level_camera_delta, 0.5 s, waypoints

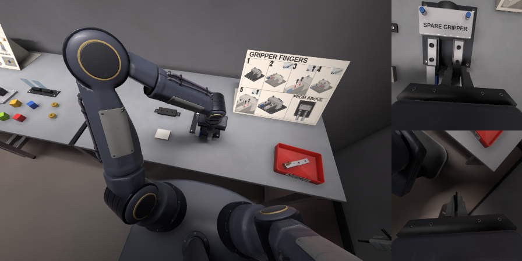R 442 446 -42, 1 100 0, 89 0 45, 4. L 71 578 363, 5 97 23, 98 0 -21, 20. Base. Head 13 58. Camera 644, 0 85 52, 100 0 0

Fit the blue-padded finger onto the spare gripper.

R499500502500499500496 L500496501500500500512
